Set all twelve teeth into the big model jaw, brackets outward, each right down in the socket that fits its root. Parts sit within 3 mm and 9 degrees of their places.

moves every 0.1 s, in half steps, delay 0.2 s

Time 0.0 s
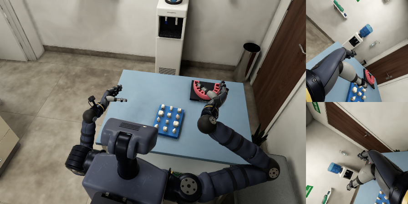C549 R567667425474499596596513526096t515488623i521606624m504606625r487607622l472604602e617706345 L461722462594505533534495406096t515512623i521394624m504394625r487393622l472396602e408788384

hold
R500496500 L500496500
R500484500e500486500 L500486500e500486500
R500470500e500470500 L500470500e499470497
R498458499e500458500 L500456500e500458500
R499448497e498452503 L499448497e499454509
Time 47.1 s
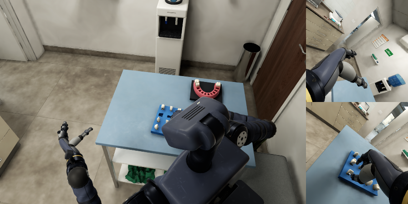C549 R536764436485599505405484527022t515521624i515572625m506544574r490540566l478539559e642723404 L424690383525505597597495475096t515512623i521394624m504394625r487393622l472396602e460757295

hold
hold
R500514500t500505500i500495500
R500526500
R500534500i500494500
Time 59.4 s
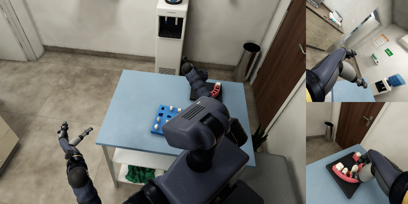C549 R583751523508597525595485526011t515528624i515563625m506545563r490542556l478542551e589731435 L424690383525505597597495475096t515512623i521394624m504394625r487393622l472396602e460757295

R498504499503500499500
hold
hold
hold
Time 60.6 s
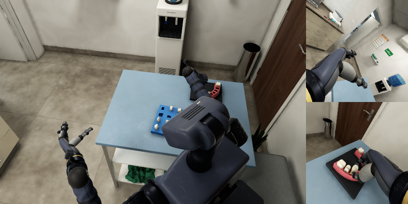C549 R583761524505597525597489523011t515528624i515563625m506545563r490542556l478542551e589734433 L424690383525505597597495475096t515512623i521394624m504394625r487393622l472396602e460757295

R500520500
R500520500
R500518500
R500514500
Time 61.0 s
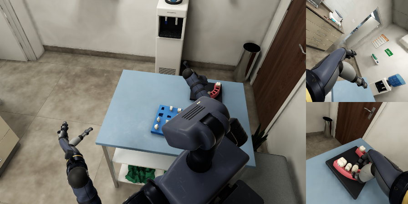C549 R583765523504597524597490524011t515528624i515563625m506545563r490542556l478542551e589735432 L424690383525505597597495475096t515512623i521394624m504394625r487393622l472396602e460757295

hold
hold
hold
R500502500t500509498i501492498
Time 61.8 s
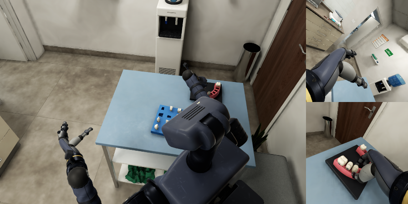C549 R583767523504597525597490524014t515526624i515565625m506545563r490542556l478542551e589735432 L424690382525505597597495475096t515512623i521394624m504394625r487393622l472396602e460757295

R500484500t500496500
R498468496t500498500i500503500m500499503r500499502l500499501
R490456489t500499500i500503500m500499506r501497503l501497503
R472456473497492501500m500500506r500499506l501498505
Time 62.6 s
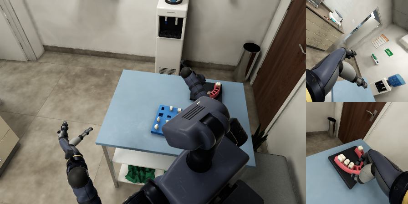C549 R574756514500598521594492534020t515523624i515571625m506544571r490540562l479539556e589737430 L424690383525505597597495475096t515512623i521394624m504394625r487393622l472396602e460757295

R430502435486470503500r500500502
R433506437485468502500m500500502r500500502l501500502
R434506440486468500500m500500502r500500502
R436506441486468500500l500500502e466528471
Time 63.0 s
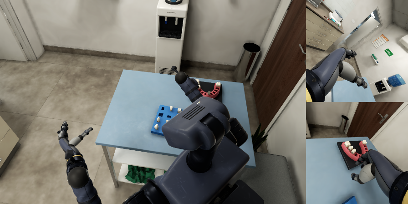C549 R559756500495599511584498555020t515523624i515571625m506543573r490540564l479539558e589742425 L424690383525505597597495475096t515512623i521394624m504394625r487393622l472396602e460757295

R436508441486468500500r500500501l500500501e433542453
R436508441487468499500e418544443
R436508441488468497500e419534444
R436508441486468496500e426526449
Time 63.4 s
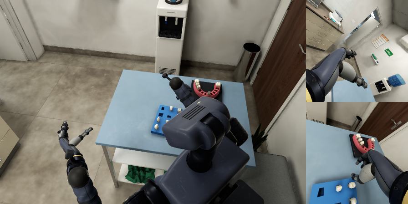C549 R545758487494600500568504573020t515523624i515571625m506543574r490540566l479539559e577749417 L424690383525505597597495475096t515512623i521394624m504394625r487393622l472396602e460757295

R434510440487468494500e432518450
R431508437489468495500e433514448
R428508434489468495500e436510448
R427506433487468494500e439506447
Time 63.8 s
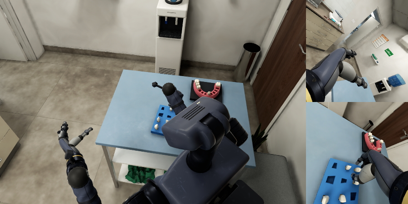C549 R531759474499599490549510587020t515523624i515571625m506543574r490540566l479539560e562754406 L424690383525505597597495475096t515512623i521394624m504394625r487393622l472396602e460757295

R428506434490470494500e444500450
R438508444492476495500e461500461
R456512458495484497500
R476514478497492498500
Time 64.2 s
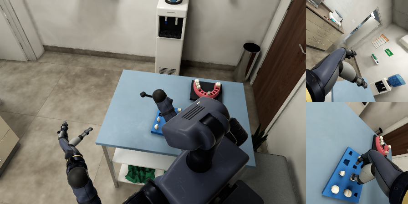C549 R516761460506598483530515594020t515523624i515571625m506543574r490540566l479539560e551754395 L424690382525505597597495475096t515512623i521394624m504394625r487393622l472396602e460757295

R493516493e509504501
Re515502507
R502506501
hold
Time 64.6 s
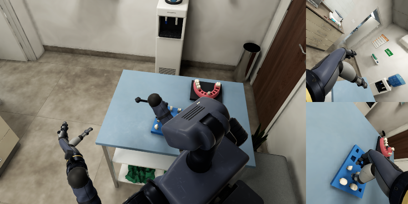C549 R513764457508598482527516595020t515523624i515571625m506543574r490540566l479539560e551755395 L424690383525505597597495475096t515512623i521394624m504394625r487393622l472396602e460757295

hold
hold
hold
hold
hold
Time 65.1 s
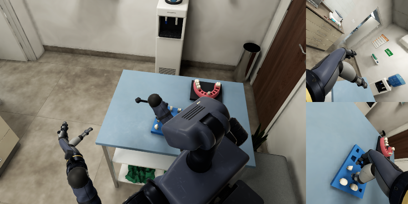C549 R513764457508598481527516595020t515523624i515571625m506543574r490540566l479539560e552755394 L424690383525505597597495475096t515512623i521394624m504394625r487393622l472396602e460757295

R500512500t501504500i500495500e518504509
R502526501e530508512
R503534502t500504500i500495500e527508503
R501532503t500503500i500495500
R500526500t500503500i500495500
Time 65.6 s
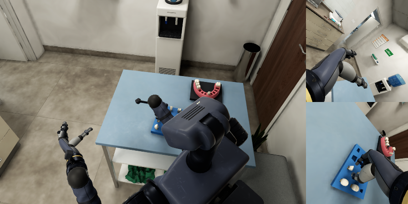C549 R513767457508598482527516595014t515526624i515567625m506543574r490540566l479539560e556756396 L424690383525505597597495475096t515512623i521394624m504394625r487393622l472396602e460757295

R499518497t500503500i500495500
Rt499503500i500494500
Rt500503500i501494500
Rt500499500i500498499
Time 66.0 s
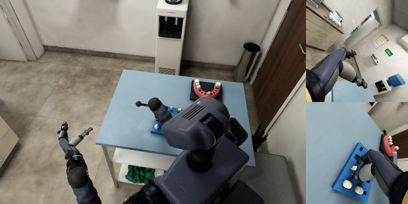C549 R513772457508598481527516595008t515529624i515562626m506543574r490540566l479539560e557757394 L424690382525505597597495475096t515512623i521394624m504394625r487393622l472396602e460757295

Rt501506498i501493497m500500499r500500499l500500499
R500492500t501514496i502487495m500500497r500500497l500500497
R500484500t502519494i503483494l501500497
R502470501m500500497r500500497
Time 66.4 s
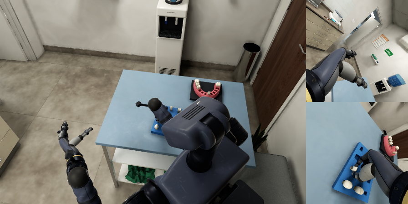C549 R513772457508598481527516595006t515530624i516559625m506544574r490540565l479539559e557757394 L424690383525505597597495475096t515512623i521394624m504394625r487393622l472396602e460757295

R503456502500498500500m500500497r500500497l501501498
R514442511500492500500i503483493m500500497l501501498e475490506
R530438524500484500500i503482493m500500497r500500497l500500498e471490501
R551452539500478500500m500500497l500500498
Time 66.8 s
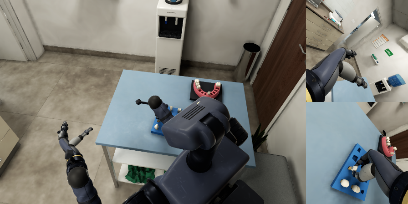C549 R514765458508598482526516595004t515532623i516559625m506544570r490540561l479540556e554755396 L424690383525505597597495475096t515512623i521394624m504394625r487393622l472396602e460757295

R570470551500472500500m500500497r500501497l500500498
R580484560500470500500e564502545
R582494561500468500500m500500497r500501498l500501498
R580500560500468500500e577498539
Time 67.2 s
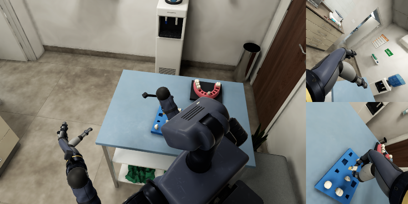C549 R526756466511598483508516598004t515532624i516558625m506544566r490541558l479540553e559754403 L424690382525505597597495475096t515512623i521394624m504394625r487393622l472396602e460757295

R576500555500468500500e577494535
R576496555500466500500m500501498r499501499l500501499e574490532
R576492555502466501500e573484534
R576488555502468501500
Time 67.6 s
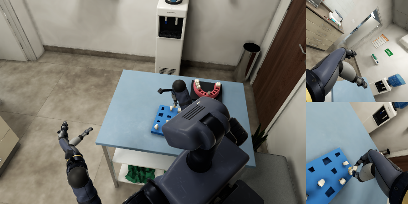C549 R543755479515598486485516597004t515532624i516558625m507544564r490541557l478541551e575753411 L424690383525505597597495475096t515512623i521394624m504394625r487393622l472396602e460757295

R575484554500468500500
R574480556500468500500
R575478557502468501500
R578480556502468501500
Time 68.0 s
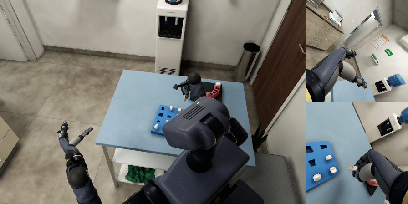C549 R559753491518598490461516591005t515532624i516558625m507545562r490542556l478542551e588748418 L424690383525505597597495475096t515512623i521394624m504394625r487393622l472396602e460757295

R580484557500468500500
R580492560500470500500
R579498559500472500500
R564506548502478501500
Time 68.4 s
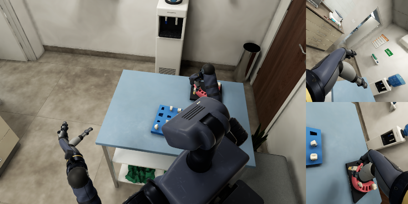C549 R576749504519598494441516579005t515532624i516558625m507545562r490542556l478542551e599739426 L424690383525505597597495475096t515512623i521394624m504394625r487393622l472396602e460757295

R549508535502484501500
R527514517
R508512505
R498510499
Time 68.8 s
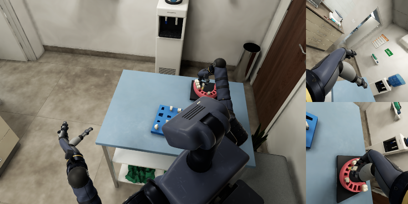C549 R589750513519598497430516569005t515532624i516558625m507545562r490542556l478542551e604733430 L424690383525505597597495475096t515512623i521394624m504394625r487393622l472396602e460757295

R498504499
hold
hold
hold
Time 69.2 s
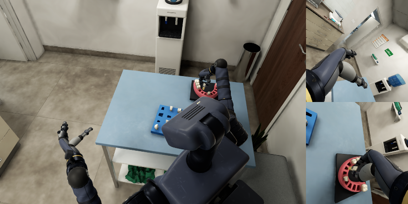C549 R589752513519598498430516569005t515532624i516558625m507545562r490542556l478542551e604733429 L424690383525505597597495475096t515512623i521394624m504394625r487393622l472396602e460757295

R498512499504500498500
R497524501507500497500
R498532499
R500532500
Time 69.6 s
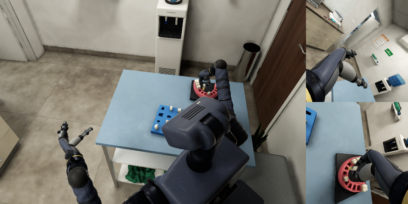C549 R589755513521598500430515570005t515532624i516558625m507545562r490542556l478542551e604735427 L424690383525505597597495475096t515512623i521394624m504394625r487393622l472396602e460757295

R500528500
R500520500
R500518500
R500520500
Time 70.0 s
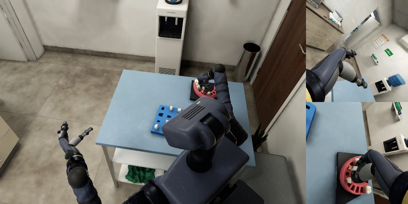C549 R589760514521598500430515570005t515532624i516558625m507545562r490542556l478542551e603737426 L424690383525505597597495475096t515512623i521394624m504394625r487393622l472396602e460757295

R500520500
R500522500
R500518500
R500514500
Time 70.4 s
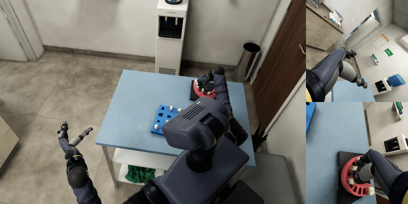C549 R589765514521598500430514570005t515532624i516558625m507545562r490542556l478542551e603738424 L424690383525505597597495475096t515512623i521394624m504394625r487393622l472396602e460757295

R500506500
hold
hold
R500502500
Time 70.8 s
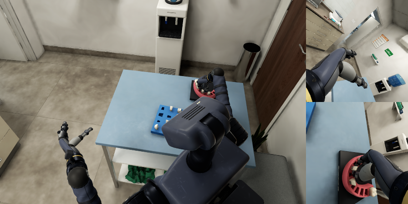C549 R589767514521598500430514570005t515532624i516558625m507545562r490542556l478542551e603739424 L424690382525505597597495475096t515512623i521394624m504394625r487393622l472396602e460757295

Rt502512496i502487495r500501500
Rt501504499i501496499
R500504500t500499500i500501500r500499500
R500502500t500498500i500502500r500499500
R500498500t500497500i499503500
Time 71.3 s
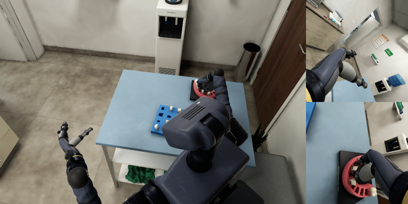C549 R589767514521598501430514570006t516531624i516559626m507545562r490543556l478542551e603739424 L424690382525505597597495475096t515512623i521394624m504394625r487393622l472396602e460757295

R500490500t500496500i499504500
R498482499t500488501i499514500m500499505r500500503l500499503e495500504
R496468495t500490501i500513500m500499504r500499504e495498504
R490458489502498501500m500499507r500499507l501498506
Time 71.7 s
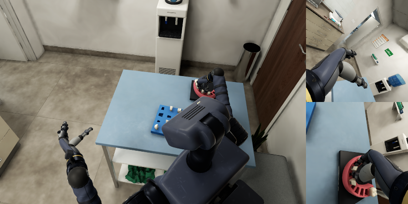C549 R589766514521598500430515570013t515527624i515564626m507545562r490542556l478542551e603739424 L424690383525505597597495475096t515512623i521394624m504394625r487393622l472396602e460757295

R472456473506492502500m500500506l501499503
R452464453508484503500m500500506r500500504
R437478439511478505500m500500504r500500502l500500502
R433492434513474506500r500500502
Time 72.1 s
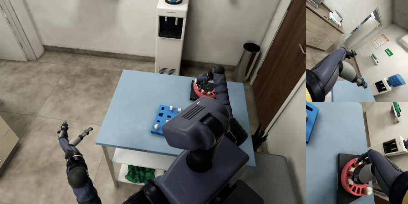C549 R584758510520598504427512567027t515518625i515575626m507544571r490540563l479539556e602741422 L424690383525505597597495475096t515512623i521394624m504394625r487393622l472396602e460757295

R433504434514472509500
R433512434512472510500l500500502e485540445
R433518434512472510500e482540442
R434518435512474510500e487536442
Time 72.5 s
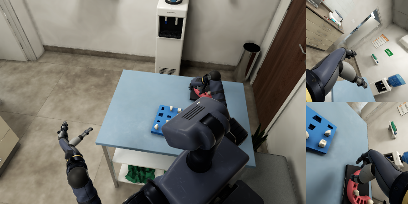C549 R570756496513598518415502553027t515518625i515575626m507544574r490540566l478539558e601750411 L424690383525505597597495475096t515512623i521394624m504394625r487393622l472396602e460757295

R433518434512474510500l501500500e489530443
R434518435511476509500e487526445
R444516446507480507500e488520452
R457516459505486508500
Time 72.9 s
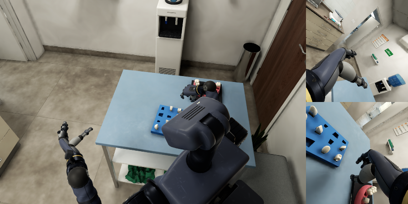C549 R555760483502596529407491535027t515518625i515575626m507544574r490540566l479539559e598757398 L424690383525505597597495475096t515512623i521394624m504394625r487393622l472396602e460757295

R476516478
R493516493
hold
R502506501
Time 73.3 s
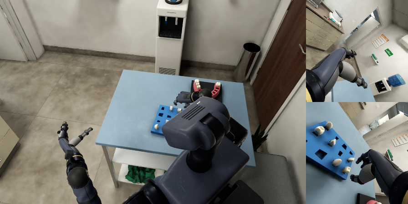C549 R547763476496595532405487527027t515518625i515575626m507544574r490540566l479539559e596759393 L424690382525505597597495475096t515512623i521394624m504394625r487393622l472396602e460757295

hold
hold
hold
R500512500t500506500i500495500
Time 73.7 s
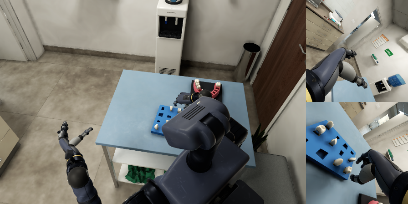C549 R547764476496595531405487527027t515518625i515575626m507544574r490540566l479539559e596759392 L424690383525505597597495475096t515512623i521394624m504394625r487393622l472396602e460757295

R500526500
R500534500t500506500i500495500
R500534500t500505500i500495500
R500528500t500505500i500495500
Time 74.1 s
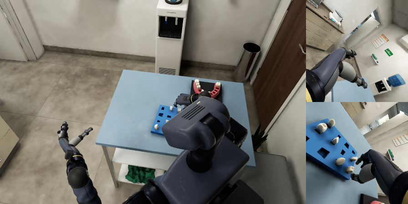C549 R547769476496595531405487527019t515523625i515571626m507544574r490540566l479539559e597759390 L424690383525505597597495475096t515512623i521394624m504394625r487393622l472396602e460757295

R500518500t500505500i500494500
Rt500505500i500494500
Rt500501499i500498499
Rt501508497i501492497m500500499r500500499l500500499
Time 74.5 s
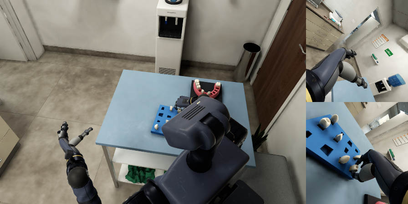C549 R547773476496595531405487527012t515528625i515566626m507544574r490540566l479539559e597760389 L424690383525505597597495475096t515512623i521394624m504394625r487393622l472396602e460757295

Rt501515495i502485495m500500497r500500497l500500497
R500492500t502519494i503482494
R500482500m500500497r500500497l501500497
R500468500m500500497r500500497
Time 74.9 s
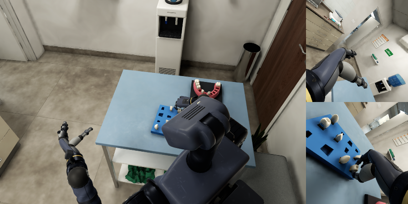C549 R547773476496595531405487527010t515529624i516564625m507544571r490540563l479539557e597760389 L424690383525505597597495475096t515512623i521394624m504394625r487393622l472396602e460757295

R503458502m500500497l501501498e497496519
R517444511m500500497r500500497l500500498e501492532
R531436522500502500500
R550442536500504500500m500500497r500501497l500500498
